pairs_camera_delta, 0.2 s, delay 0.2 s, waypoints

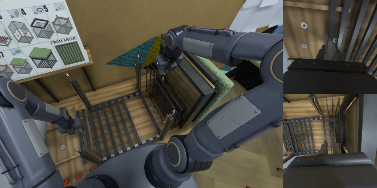R 109 -111 647, -8 36 93, 93 -32 20, 16. L -399 236 809, 0 58 82, 92 -31 22, 30. Base. Camera 881, 0 -58 -82

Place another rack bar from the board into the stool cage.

R: position x=+1 y=+0 z=+0 rotation rx=-0.4 ry=+0.0 rz=+0.0 | L: position x=+0 y=+3 z=+4 rotation rx=+0.0 ry=-0.2 rz=+0.1 | base forward=+0 left=+0 turn_left=+0.0
